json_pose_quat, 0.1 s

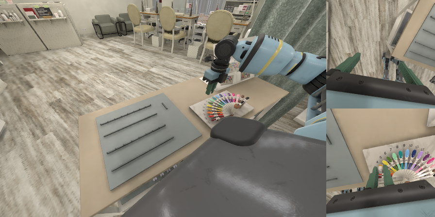R 408 -512 135, -1 -1 -100, -11 -99 1, 15. L 423 287 301, 0 0 -100, 0 -100 0, 110. Base. Head -37 47. Camera 198 -48 486, 54 -41 -73, -61 -79 0
{"right": {"position": [0.408, -0.512, 0.135], "rotation": [0.003, 0.998, -0.056, -0.006], "gripper": 0.015}, "left": {"position": [0.423, 0.287, 0.301], "rotation": [0.001, 1.000, 0.000, 0.001], "gripper": 0.110}, "base": [0.000, 0.000, 0.000], "head": [-0.652, 0.820]}

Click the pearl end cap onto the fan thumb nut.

{"right": {"position": [0.363, -0.541, 0.133], "rotation": [0.004, 0.998, -0.056, -0.009], "gripper": 0.000}}
